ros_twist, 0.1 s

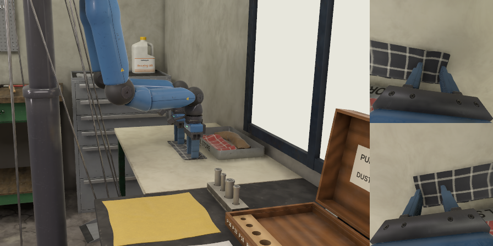R 426 -79 819, 0 0 -100, 0 100 0, 46. L 426 118 819, 0 0 -100, 0 100 0, 44. Base. Camera -31 -1522 1289, 27 93 -23, 96 -28 1

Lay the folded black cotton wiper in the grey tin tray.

right_twist: {linear: {x: 0.000, y: 0.000, z: 0.000}, angular: {x: 0.00, y: 0.00, z: 0.00}}
right_gripper: {position: 0.046}
left_twist: {linear: {x: 0.000, y: 0.000, z: 0.000}, angular: {x: 0.00, y: 0.00, z: 0.00}}
left_gripper: {position: 0.046}
cmd_vel: {linear: {x: 0.000, y: 0.000}, angular: {z: 0.00}}
